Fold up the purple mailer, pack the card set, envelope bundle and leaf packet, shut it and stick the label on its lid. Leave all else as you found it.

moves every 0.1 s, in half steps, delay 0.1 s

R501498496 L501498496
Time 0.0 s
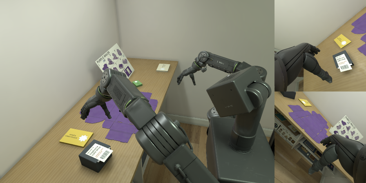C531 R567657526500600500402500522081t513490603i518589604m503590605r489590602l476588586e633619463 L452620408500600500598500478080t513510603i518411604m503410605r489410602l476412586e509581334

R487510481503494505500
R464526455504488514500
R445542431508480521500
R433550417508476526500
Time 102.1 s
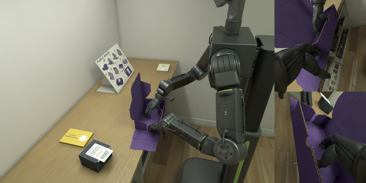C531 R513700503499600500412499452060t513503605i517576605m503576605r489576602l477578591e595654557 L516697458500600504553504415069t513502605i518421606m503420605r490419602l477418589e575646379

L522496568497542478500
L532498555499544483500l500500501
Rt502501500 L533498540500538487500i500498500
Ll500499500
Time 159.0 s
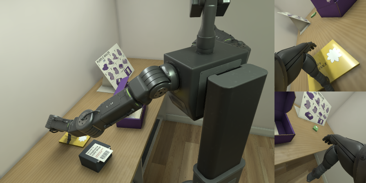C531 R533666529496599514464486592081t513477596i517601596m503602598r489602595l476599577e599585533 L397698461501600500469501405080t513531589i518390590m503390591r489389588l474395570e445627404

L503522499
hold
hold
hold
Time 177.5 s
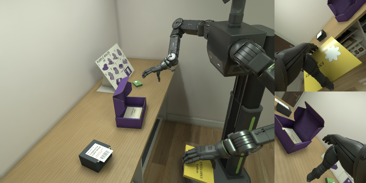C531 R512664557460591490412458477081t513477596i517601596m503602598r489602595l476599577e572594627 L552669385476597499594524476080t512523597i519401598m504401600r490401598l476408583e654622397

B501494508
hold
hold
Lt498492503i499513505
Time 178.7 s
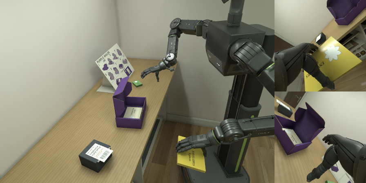C531 R510664556460591489413458475081t513477596i517601596m503602598r489602595l476599577e568594628 L545669401473596498594526479080t514523597i518401598m504401600r490401598l476408583e653624400

L433490625501498509500
L433494625501498509500
L435498626501498509500
L437504627
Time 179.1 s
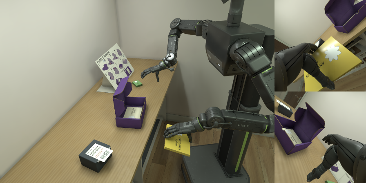C531 R510664556460591489413458475081t513477596i517601596m503602598r489602595l476599577e568594628 L534668421469595498593530481080t514523597i518401598m504401600r490401598l476408583e644637406

L439510627500500506500
L439514627500500506500
L441516628t495492503i501514505e430570605
L443516629501500504500
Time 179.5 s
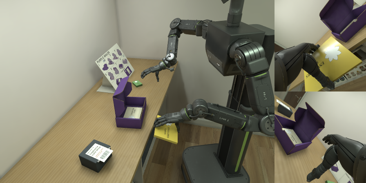C531 R510664556460591489413458475081t513477596i517601596m503602598r489602595l476599577e568594628 L524670441466594498592533481080t514523597i518401598m504401600r490401598l476408583e633651419

L447512630
L447508630502502501500
L449504630503502499500e424526584
L448500632503504497500e414512556
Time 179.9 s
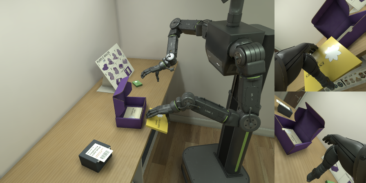C531 R510664556460591489413458475081t513477596i517601596m503602598r489602595l476599577e568594628 L515672462465594498592534481080t514523597i519401598m504401600r490401598l476408583e622660436

L450498631501504496500e404500529
L451496629502504494500e393490513
L448498626502504494500e383482510
L443500620501502490500e374472511
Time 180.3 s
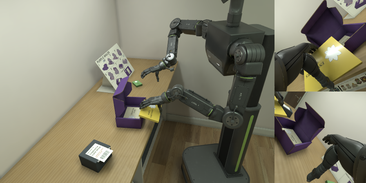C531 R510664557460591489413458475081t513477596i517601596m503602598r489602595l476599577e568594628 L506672483468595500593532480080t514523597i519401598m504401600r490401598l476408583e607661444

L434506611502500486500e364458516
L424512597502498480500e365450531
L407522579504496474500e371442554
L402526562506494470500
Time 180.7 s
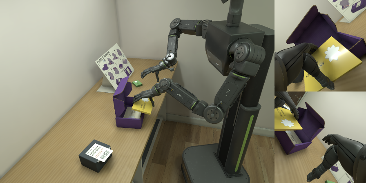C531 R510664557460591489413458475081t513477596i517601596m503602598r489602595l476599577e568594628 L495674501475597500595524480080t514523597i519401598m504401600r490401598l476408583e587656447

L424520540506494477500
hold
hold
L499498497501500498500
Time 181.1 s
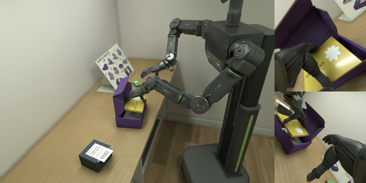C531 R510664557460591489412458475081t513477596i517601596m503602598r489602595l476599577e568594628 L484677509487599501598513483080t514523597i519401598m504401600r490401598l476408583e572648457

L503498497
hold
hold
L482518503499500489500
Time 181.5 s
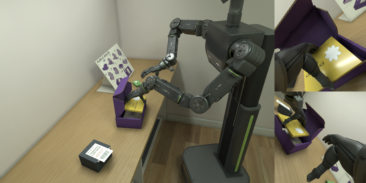C531 R510664556460591489413458475081t513477596i517601596m503602598r489602595l476599577e568594628 L484677508488599502598512483080t514523597i519401598m504401600r490401598l476408583e571648457

L466538508498500480500e447456520
L461560508497500478500e437444517
L470574503497500482500e444448509
L484580499e463462505
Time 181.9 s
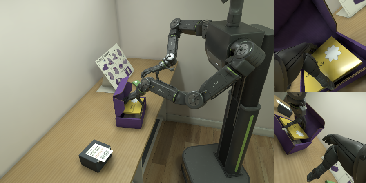C531 R510664557460591489413458475081t513477596i517601596m503602598r489602595l476599577e568594628 L480683510497600500598503483080t514523597i519401598m504401600r490401598l476408583e566643460

L495578496t497492503i499514505m499509502r501508503e474472502
L501560496e482482503
L504542495t499494503i499510504m500507502r501506502e489486503
L501522496t499498501i500503502m500502501r500502501e491490501
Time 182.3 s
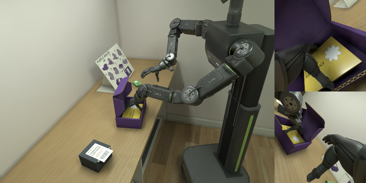C531 R510664556460591489413458475081t513477596i517601596m503602598r489602595l476599577e568594628 L478695510500600500598500483080t514523597i518401598m504401600r490401598l476408583e561638460

Lt499500500i501500500m501499500r500499500e492490499
Lt499501499i501499499m500499499r500498499l500499499
Lt499502498i501499499m500499498r500499499l500498498
Lt497502498r500499499
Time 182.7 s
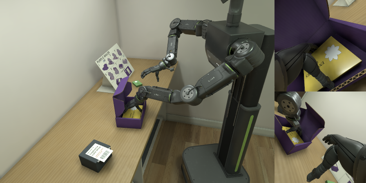C531 R510664557460591489413458475081t513477596i517601596m503602598r489602595l476599577e568594628 L478697510500600500598500483080t515524596i519399597m504399599r490399597l477408583e559637460

Lt498502498i500499499m500498498r500498498l500497497
Lt499502498i500499499
Lt501503498i500497498m500497498r500498498l499495496
L503500499t501503498
Lt501502498r500499499
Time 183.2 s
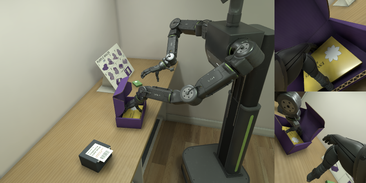C531 R510664557460591489413458475081t513477596i517601596m503602598r489602595l476599577e568594628 L478698510500600500598500483080t513527594i519397596m504397597r490397595l477407582e559637460

Lt500502498
hold
Lt500503498
hold
Lm501498499
Lt499500499i498501500m500499499r500499499l499495495
Lt499498500i498503501m499500499
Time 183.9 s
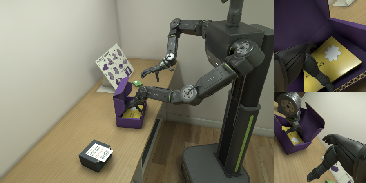C531 R510664557460591489413458475081t513477596i517601596m503602598r489602595l476599577e568594628 L478698510500600500598500483080t513527594i519395595m504397597r490396594l476404580e559637460

L503498497t499493504i499506503m499502501
L504498495t500489506i500507503m500503501
Lt500492505i500507504m500504502r500507505l500504504
Lt500497502i500505503r500508506l500505505
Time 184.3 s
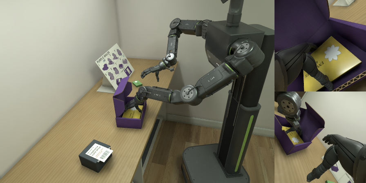C531 R510664557460591489413458475081t513477596i517601596m503602598r489602595l476599577e568594628 L478698510500600500598500483080t513523595i518399596m503398597r490395593l476401577e559637460

Lt499500500i500504502m500501501
Lt499501499i500502501r500502500
Lt499501499r500502501
Lt499501499i500501501m500499500r500501500
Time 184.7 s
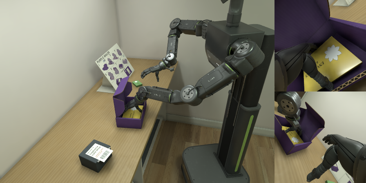C531 R510664557460591489413458475081t513477596i517601596m503602598r489602595l476599577e568594628 L478698509500600500598500483080t513525595i518400597m504399598r490400597l476406581e559637459

Re509510505 Lt500499500i500502501m500501501r500499500l500502501
Re520524509 Lr500501500
Re532540511 Lt501499501i499501501
Re537546510
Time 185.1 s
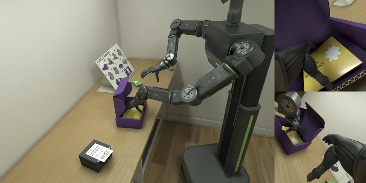C531 R510664556460591489412458475081t513477596i517601596m503602598r489602595l476599577e569595629 L478698509500600500598500483080t512525594i518400597m504400599r490400597l476408582e559637459

Re539546511
Re537546508 Li500501500
Re536544506 Lt499500500
Re537544504
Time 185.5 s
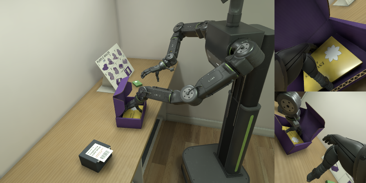C531 R510664556460591489412459475081t513477596i517601596m503602598r489602595l476599577e575602630 L478698509500600500598500483080t513525595i517400597m504400599r490400597l476408582e559637459

Re535544501
Re536546499 L503498499
Re539550496
Re542556493
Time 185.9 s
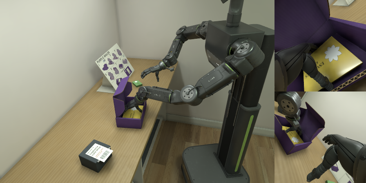C531 R510664556460591489412459475081t513477596i517601596m503602598r489602595l476599577e581609631 L478698509500600500598500483080t513526594i517400597m504400599r490400597l476408582e559637459

Re546560490
R503498499e549566485
Re554572478
Re561582469
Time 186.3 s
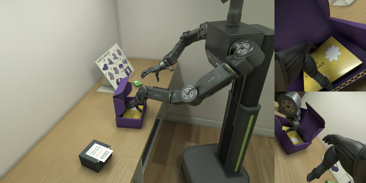C531 R510664556460591489412459475081t513477596i517601596m503602598r489602595l476599577e588618630 L478698509500600500598500483080t513526594i517400597m504400599r490400597l476408582e559637459

Re566588459
Re569594445
Re568594434
R501500503e552574444
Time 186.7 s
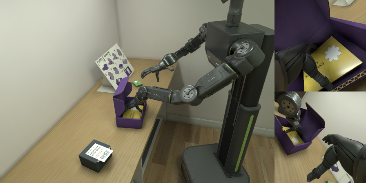C531 R510664556460591489413459475081t513477596i517601596m503602598r489602595l476599577e598631624 L478698509500600500598500483080t513526594i517400597m504400599r490400597l476408582e559637459

hold
hold
hold
hold
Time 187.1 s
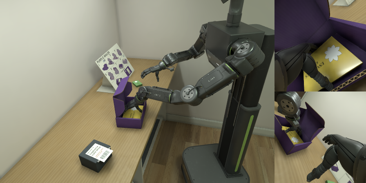C531 R510664557460591489413458475081t513477596i517601596m503602598r489602595l476599577e605640617 L478698509500600500598500483080t513526594i517400597m504400599r490400597l476408582e559637459

hold
R498492539501496511500t500503502i500498502m500495503r500496503l500497503 L503472499
R493486580502492520500t500508504i500494504r500493505l500494505 L505444497501500503500
R490480619503488524500t500510506i500491506m500495503r500495503l500496504 L509410497501500509500i500497498m500496497r500496497l500495496
R495476631504486518500t500505503i500494504m500493504r500494504l500494504 L521392494503500516500i500495497m500495497r500494496l500492494
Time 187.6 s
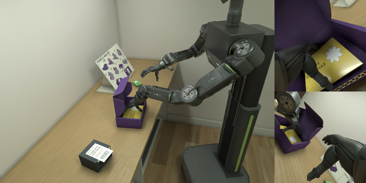C531 R510663561457589489415455474081t512480598i517599598m503598600r489599597l476596580e607637620 L478695509500600500598500483080t512526594i517400598m504400599r490401597l476408582e559637458

R504474634508486501500t500506503i500492504m500489504r500490504l500492506 L542390480504500527500
R512472628512486483500t500505502i500493503m500488503r500488503l500491506 L563400462506500534500t500501499l499496496
R514488625513490473500t500505502i500495502m500496501r500495501l500497502e473324563 L581422438505498535500e563532386
R509504613512496470500m500496500r500496500l500498501e469360538 L584442423506496532500e571526387
